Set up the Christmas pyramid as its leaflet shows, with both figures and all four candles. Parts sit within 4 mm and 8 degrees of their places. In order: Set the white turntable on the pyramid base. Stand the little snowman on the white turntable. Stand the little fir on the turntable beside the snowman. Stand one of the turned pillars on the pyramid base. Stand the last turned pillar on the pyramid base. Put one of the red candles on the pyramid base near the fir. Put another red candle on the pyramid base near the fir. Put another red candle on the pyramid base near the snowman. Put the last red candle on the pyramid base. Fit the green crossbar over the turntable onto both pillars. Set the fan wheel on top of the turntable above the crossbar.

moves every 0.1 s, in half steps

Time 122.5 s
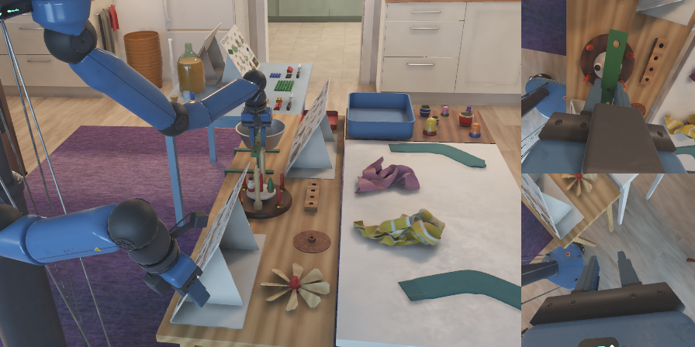C528 R466666440528590533576500436035e379634450 L493695660502599515599500486026e435643596

hold
hold
L500498500
L498496501
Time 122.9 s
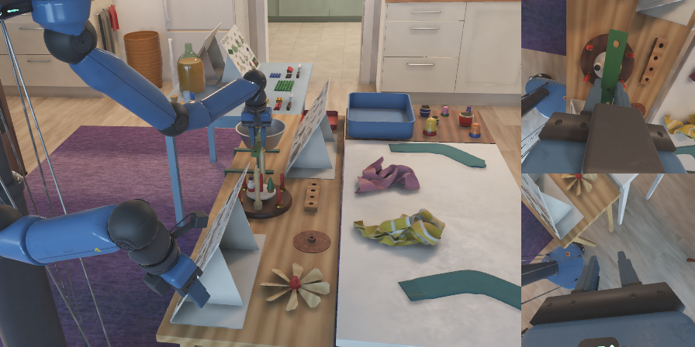C528 R466666440528590533576500436035e379634450 L493695660502599515599500486026e435643596

hold
hold
hold
L499500498
L502504499500502500500
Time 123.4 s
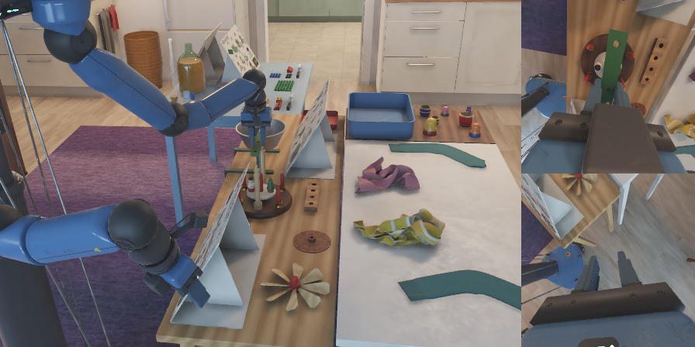C528 R466666440528590533576500436035e379634450 L493695660502599515599500486026e434643596

L502508499
L502510499
L502510499501500497500
L502510499
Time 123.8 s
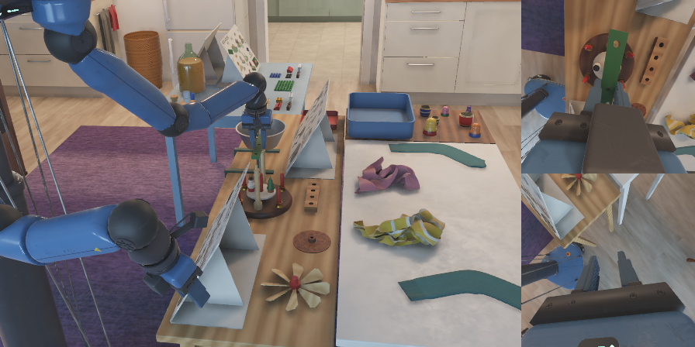C528 R466666440528590533576500436035e379634450 L493697660503599515599500485026e434643596

L500510500
L498510501
L498510501
L500510500
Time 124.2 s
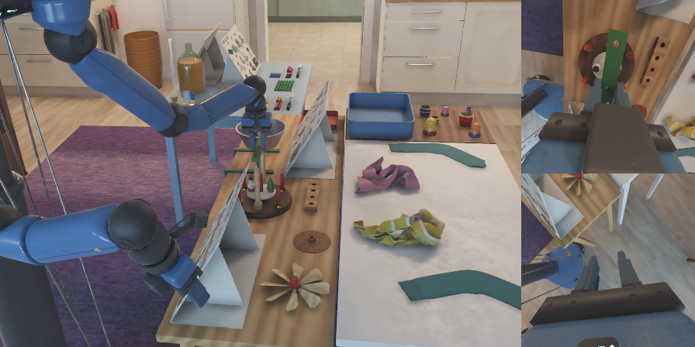C528 R466666440528590533576500436035e379634450 L493699660503599515599500485026e434643596

L500510500
L499510498
L499510498
L501510497
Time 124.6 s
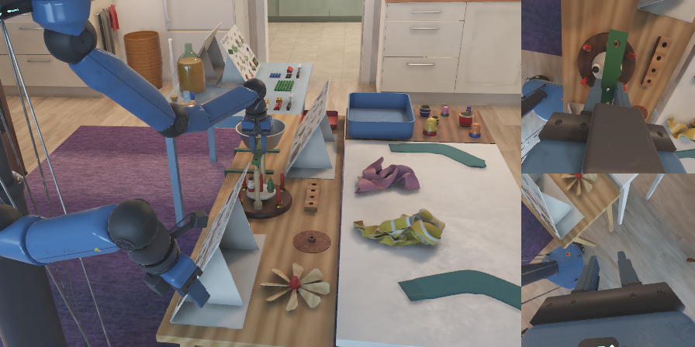C528 R466666440528590533576500436035e379634450 L493702660503599515599500485026e434643595

L501510497
L499510498
L499510498
L500510500
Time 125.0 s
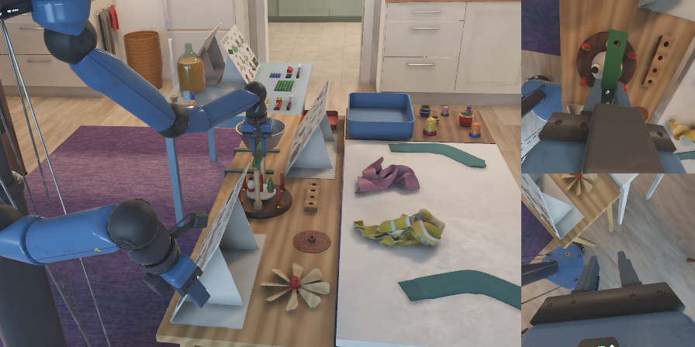C528 R466666440528590533576500436035e379634450 L493704660503599515599499485026e434643595

L500512500
L499514498
L499514498
L499516498
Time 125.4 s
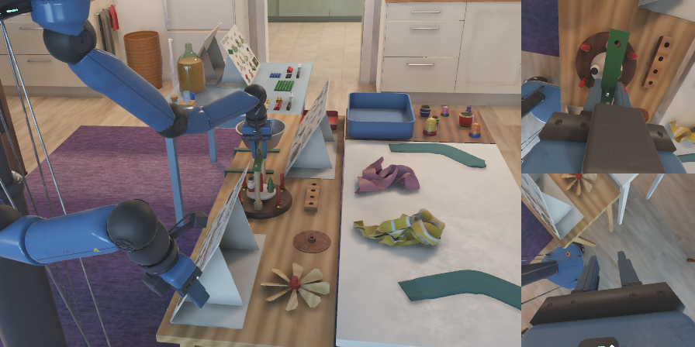C528 R466666439528590533576500436035e379634450 L493706660503599516599499485026e434644595

L497516499
L500500500498500501500
L500500500
hold
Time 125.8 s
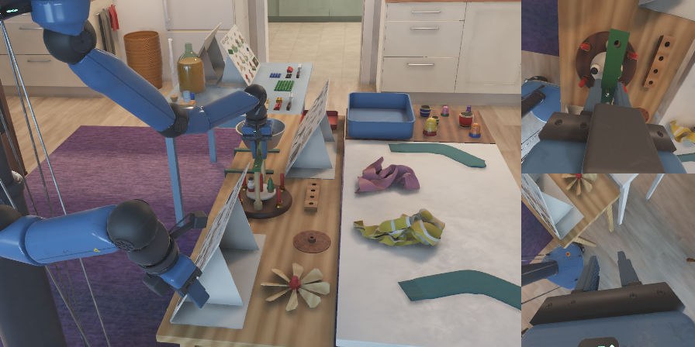C528 R466666440528590533576500436035e379635450 L493706660503599516599500485026e434643595

hold
hold
hold
L497472499500500500500
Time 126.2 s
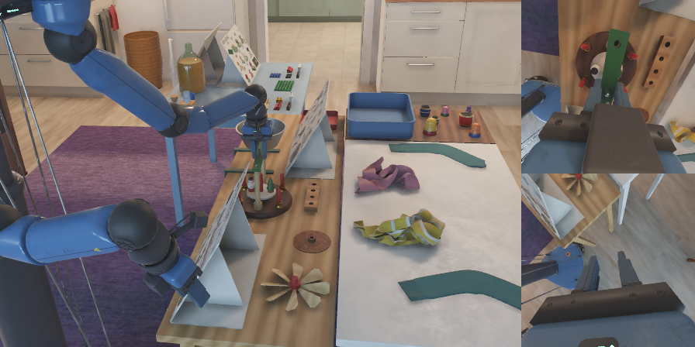C528 R466666440528590533576500436035e379634450 L493706660503599515599500485026e434643595

L499448498
L499446498498500501500
L499458498
L498474501
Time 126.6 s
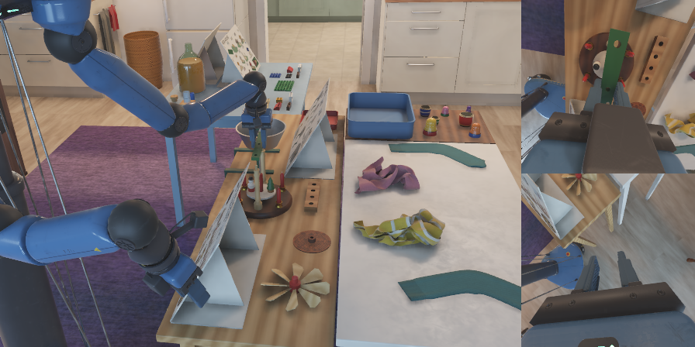C528 R466666440528590533576500436035e379634450 L493695659503599515599500485026e434643595

hold
hold
hold
L501502502498500501500
L502504504496500502500
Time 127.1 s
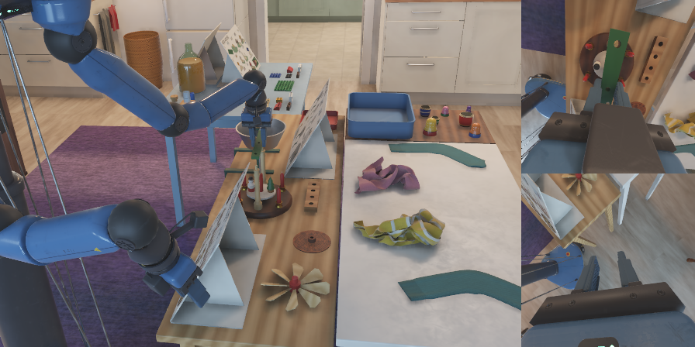C528 R466666440528590533576500436035e379634450 L493695660502599514599500485026e435643596

L502506504496500502500
L500510504496502502500
L499510503
L500510500
